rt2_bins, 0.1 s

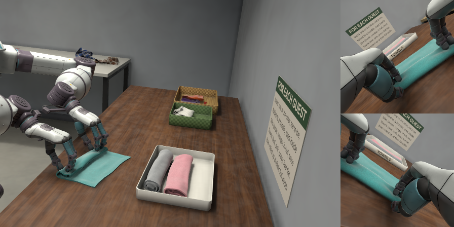R 644 -135 831, 32 -7 -95, 94 -12 32, 18, tips 22 37 153, 30 75 155, 6 77 155. L 684 42 831, 32 -7 -95, -91 28 -32, 15, tips 22 -39 153, 30 -74 155, 6 -75 154. Base. Camera 1093 -1069 1402, -10 94 -33, 99 14 9

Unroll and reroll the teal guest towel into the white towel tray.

0 128 128 128 128 128 128 235 128 129 128 128 126 128 128 127 128 128 128 128 128 128 128 240 128 127 128 128 128 128 128 129 128 128 128 128
